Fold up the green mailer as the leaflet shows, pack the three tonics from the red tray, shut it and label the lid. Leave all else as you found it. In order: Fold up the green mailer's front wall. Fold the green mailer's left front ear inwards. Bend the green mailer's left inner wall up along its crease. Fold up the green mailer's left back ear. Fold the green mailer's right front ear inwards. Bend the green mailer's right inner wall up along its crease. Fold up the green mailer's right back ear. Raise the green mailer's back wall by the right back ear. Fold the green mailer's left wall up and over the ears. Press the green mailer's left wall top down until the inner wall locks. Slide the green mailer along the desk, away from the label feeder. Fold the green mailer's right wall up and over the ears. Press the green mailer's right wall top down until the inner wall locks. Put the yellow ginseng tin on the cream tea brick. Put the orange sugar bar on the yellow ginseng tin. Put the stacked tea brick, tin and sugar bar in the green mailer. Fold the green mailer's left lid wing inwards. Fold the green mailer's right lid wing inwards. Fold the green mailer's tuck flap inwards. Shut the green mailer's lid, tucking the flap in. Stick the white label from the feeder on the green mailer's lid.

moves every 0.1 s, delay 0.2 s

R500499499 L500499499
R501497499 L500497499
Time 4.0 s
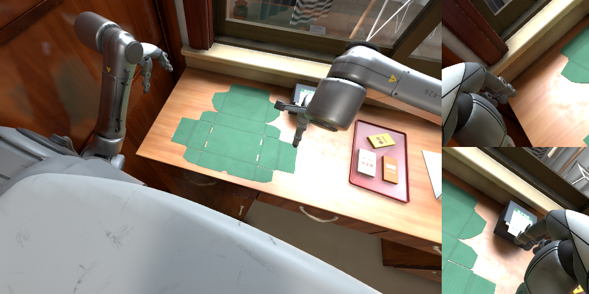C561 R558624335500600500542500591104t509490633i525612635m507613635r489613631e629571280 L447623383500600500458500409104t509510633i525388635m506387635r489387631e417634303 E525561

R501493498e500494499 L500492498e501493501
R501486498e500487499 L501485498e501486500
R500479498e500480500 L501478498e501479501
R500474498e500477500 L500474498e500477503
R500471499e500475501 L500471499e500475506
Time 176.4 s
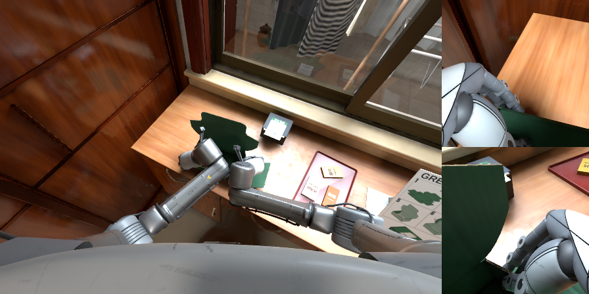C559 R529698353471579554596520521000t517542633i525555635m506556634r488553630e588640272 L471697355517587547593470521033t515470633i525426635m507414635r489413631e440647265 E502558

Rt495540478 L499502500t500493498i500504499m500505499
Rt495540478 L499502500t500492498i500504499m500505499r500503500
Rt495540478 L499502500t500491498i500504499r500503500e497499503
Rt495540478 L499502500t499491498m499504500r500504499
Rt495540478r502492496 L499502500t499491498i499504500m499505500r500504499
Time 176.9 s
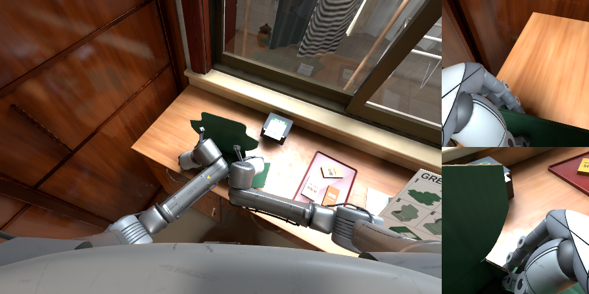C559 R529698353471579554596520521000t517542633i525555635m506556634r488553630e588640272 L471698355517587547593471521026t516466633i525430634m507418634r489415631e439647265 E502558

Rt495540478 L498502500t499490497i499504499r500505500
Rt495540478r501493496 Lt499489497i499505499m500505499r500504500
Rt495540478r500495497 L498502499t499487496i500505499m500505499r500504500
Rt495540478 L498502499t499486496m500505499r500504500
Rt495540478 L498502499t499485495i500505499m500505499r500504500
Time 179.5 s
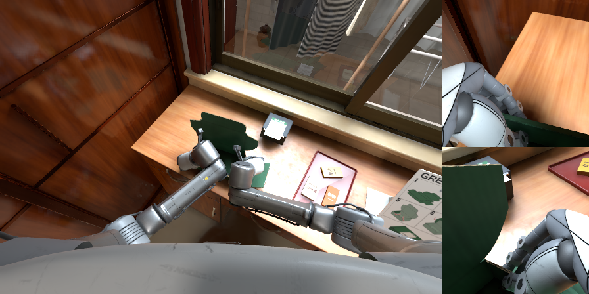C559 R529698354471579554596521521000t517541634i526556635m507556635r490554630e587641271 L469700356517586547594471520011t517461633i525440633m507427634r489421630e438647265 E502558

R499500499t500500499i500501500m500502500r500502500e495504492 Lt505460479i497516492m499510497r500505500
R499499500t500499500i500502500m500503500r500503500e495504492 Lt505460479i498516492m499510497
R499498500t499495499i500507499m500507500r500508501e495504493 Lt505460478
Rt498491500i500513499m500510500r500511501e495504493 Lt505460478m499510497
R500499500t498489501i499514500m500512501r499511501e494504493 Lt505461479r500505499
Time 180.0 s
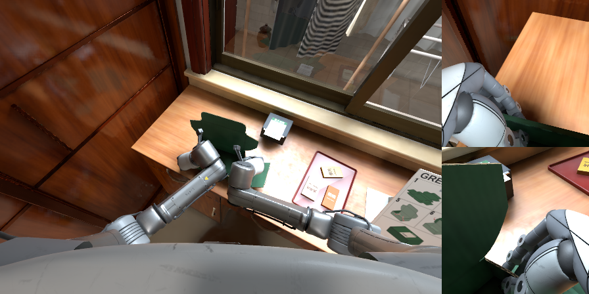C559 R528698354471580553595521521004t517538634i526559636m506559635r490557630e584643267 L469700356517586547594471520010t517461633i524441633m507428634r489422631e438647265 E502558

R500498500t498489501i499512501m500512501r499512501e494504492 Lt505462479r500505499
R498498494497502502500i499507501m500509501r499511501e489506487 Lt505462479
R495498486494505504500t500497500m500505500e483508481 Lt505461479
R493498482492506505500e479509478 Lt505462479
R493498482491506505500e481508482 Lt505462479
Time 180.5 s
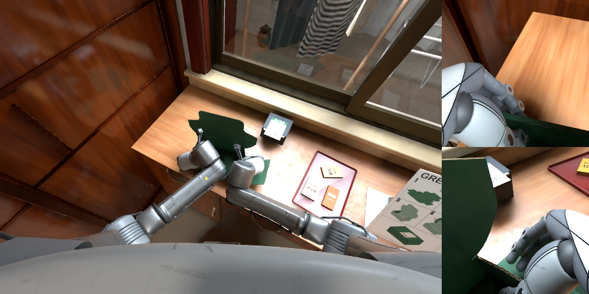C559 R528698352470581551595523519035t514525634i525576636m506575636r489575632e580646261 L469700356517586547594471520009t517460633i526441632m507428634r489423631e438647265 E502558

R494498482491507505500e485505488 Lt505462479
R494498482491507505500 Lt505462479
R494498482491506505500 Lt505462479
R494498483491506505500 Lt505462479
R495499488494505504500e503499504 Lt505462479
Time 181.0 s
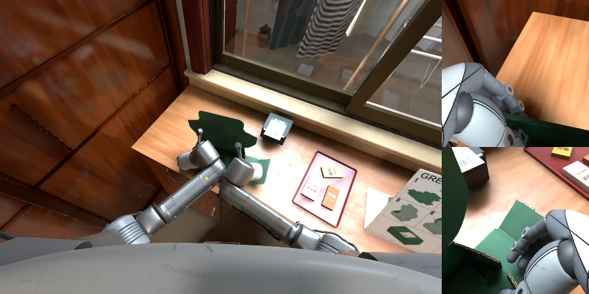C559 R525697342468585542594534503036t514525634i524576636m506576635r489577632e572649254 L469700356517586547594471520008t517460633i526441632m507428634r489423631e438647265 E502558

Re519494518 Lt505462479
Re528491527 Lt505461479
Rt500503500i500497500m500497500r500497500e526490528 Lt505462479
R500500500t501505500i500494500m500495500r500494500e518491521 Lt505462479
R498499501t501505500m500495500e509494513 Lt505462479
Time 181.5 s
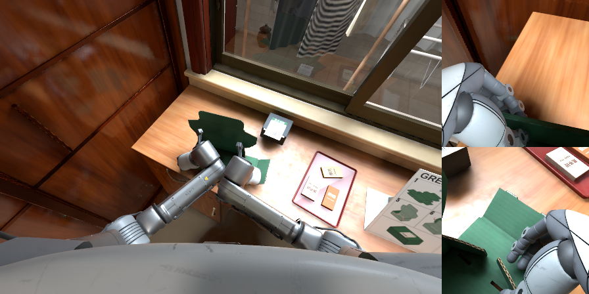C559 R523697338466586538592538496036t514525634i524576636m506576635r489577632e579646261 L469700356517586547594471520008t517460633i526441632m507428634r489423631e438647265 E502558

R497500501t500501500i500494500m500495500r500494500 Lt505462479
R497500501t500498500i500494500m500495500r500494500 Lt505462479
R497500500i500494500m500495500r500494500 Lt505462479
R497499501i500494500m500495500r500494500 Lt505462479
R497499501i500494500m500495500r500494500 Lt505462479
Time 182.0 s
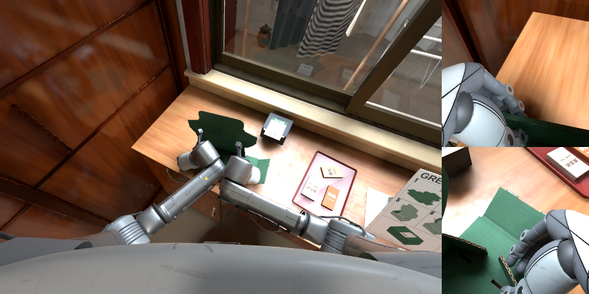C559 R523697338466586537592538496024t515527634i525567636m506568635r489568632e581644265 L469700356517586547594471520008t517460633i526441632m507428634r489423631e438647265 E502558

Ri500494500m500495500r500494500 Lt505462479
R498500500i500493500m500495500r500494500 Lt505462479
R497500501i500494499m500495500r500494500 Lt505462479
R497500501i500495499m500495500 Lt505462479
R498500501499500500500m500495500 Lt505462479
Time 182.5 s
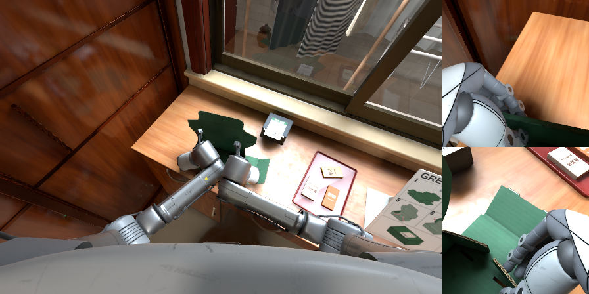C559 R521697339466586537592538496017t515526634i525558636m506561636r489559632e580645265 L469700356517586548594471520008t517459633i526441632m507428634r489423631e438647265 E502558

R499501501498500501500t501511498i499495498m500498498 Lt505462479
R500502502496500501500t503526493i497488495m500495497 Lt505462479
R500502502495500502500t505540484i495480490m499491494 Lt505462479
R501502503495500502500t505541481i494475487m499490495r500496500 Lt505462479
R502502502495499502500t504538481i494474485 Lt505462479
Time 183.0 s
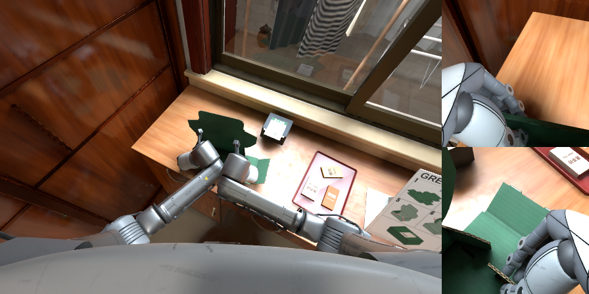C559 R521697339465587534592539494003t516535633i524554635m506554633r489555632e578644267 L469700356517586548593471520008t517460633i526441632m507428634r489423630e438647265 E502558

R502502502495499502500t504538481i493474485m500491495e503497507 Lt505461479
R503502503494500503500t504538481e506496510 Lt505461479i496514494
R503503504495500503500t504538481i493474486m501492496 Lt505461479r500505500
Rt504539481i493475486 Lt505461478
R503503503498500502500t504539481 Lt505461478i496514493
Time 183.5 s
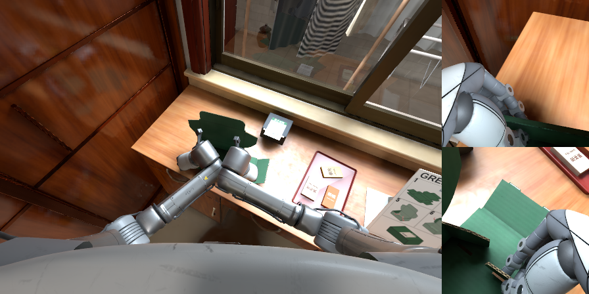C559 R520699340463589526591541491000t516536633i525552635m504552632r489551632e578643271 L468700356517586548593471520008t517460633i526443632m507430633r489424630e438647266 E502558

Rt504540480 Lt505460478r500505499
Rt504540480 Lt505460478r500506499
Rt504540481i493477487 Lt505460478
Rt504540481 Lt505460478i499515493
Rt504540480 Lt504464481i499512494m499506498r501505499
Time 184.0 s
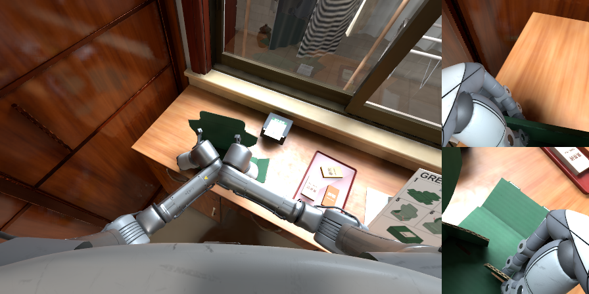C559 R520699340462589524591541490000t516535633i525551635m507552633r489552632e578643271 L468700356517586548593471520008t517461633i523442632m507430633r488425631e438647266 E502558

Rt504540480 Lt503469486i499509496m499504499r501504499
Rt504540480 Lt503473489i498506498m500503500
Rt504540480 Lt502476491i499504499m500502500r500503500
Rt504540480 Lt502478492i499503499r500502500
Rt504540481m498492495 Lt502480493m500501500
R503502503t504540481 Lt502480493i500502499
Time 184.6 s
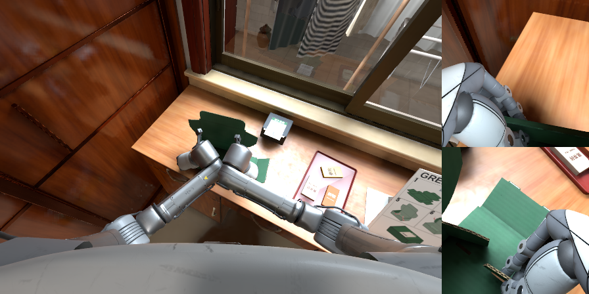C559 R520699340462589524591541490000t516535633i525551635m507552633r489552632e578643271 L468700356517586548593471520010t516462634i524442633m507430634r488425631e438647266 E502558

Rt504540481e506498502 Lt502481493
Rt504539481 Lt502481494
Rt503539481 Lt502482494m499501500
Rt503539481 Lt501483494i499502499
Rt502527489i495484492m500495497 Lt501483495
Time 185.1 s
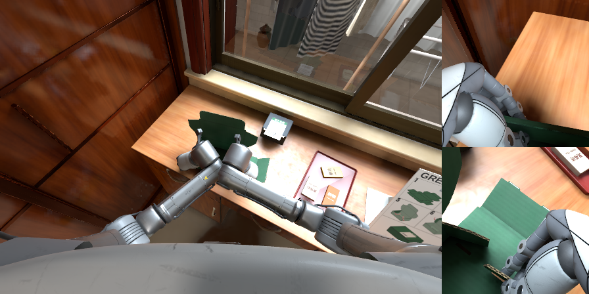C559 R521699340462589525591541490000t516535633i525551635m505552632r489552632e579643272 L469700356517586548593471520010t517462634i524441632m506429634r488425631e438647265 E502558

R502502501t500507498i499496498m500499499e501501495 Lt501483495
R501501500500500503500t500499500i500501500m500501500e498503492 Lt501484495
R501500500r500501500e497504490 Lt501483494
R500499499m500502501r500502500e496504490 Lt501484494
R499498498501500502500t500501499i500501500m500502500e495504490 Lt501485494
R499498499t500498499i500504500m500504500r500504500e495503491 Lt501485495
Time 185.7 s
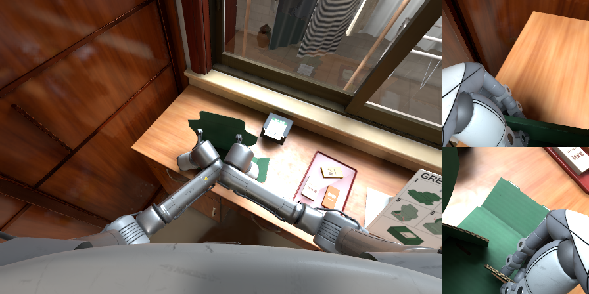C559 R521699340461588525590543490005t516532633i525553635m505553632r489552632e577644268 L469700356517586547593471520010t517461634i524440633m506429634r488424631e438647265 E502558

R500499503501500502500t499495500i500510500m500510501r500508500e495502494 Lt501485495
R502500507501500502500t499495501i501515500m501511502r500511500e496501498 Lt501485495
R503501510501500502500t500498501i500512500m501509502r500512500e499500501 Lt501485495
R503501509501500502500t500501501i500506500m501505502 Lt501485495
R501500505t500503500m501503501 Lt501485495
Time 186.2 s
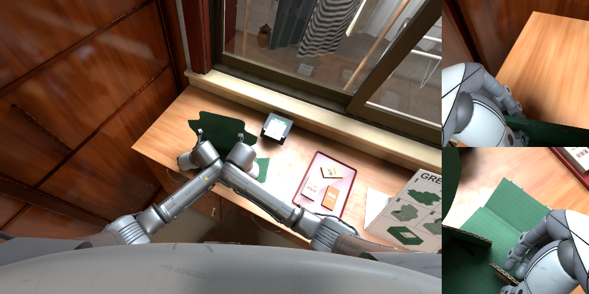C559 R521698343458587526588546491022t515527633i526566635m506564634r489564632e575645265 L469701356517586547593471520011t517461633i524440633m506429634r488424631e438647265 E502558

Rt500503501 Lt501485495
Rt500503500 Lt501485495
R500500499t500503500m500498500r500497500 Lt501485495
Rt501505500i500497500m500496500r500494500 Lt501485495
Rm500496500 Lt501485495
Rt501504500i500497500m500496500r500494500 Lt501485495m500503499
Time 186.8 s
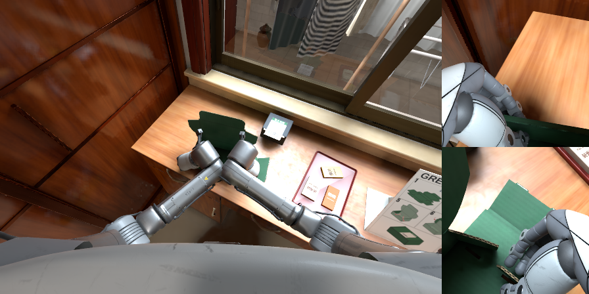C559 R521699344457586527588547491019t515532634i525568635m507566635r489567632e576645266 L469701356517586547593471520011t517461633i524440633m506429634r488424631e438647265 E502558

Rt501504500i500497500m500496500r500494500 Lt500485495
Rt501504500i500497500m500496500r500494500 Lt500485495
Rt501504500i500497500m500495500 Lt500485495
Rt500499500i499500500m500498500 Lt500485495
Rt501512496i498495498m500497498r500501500 Lt500485495
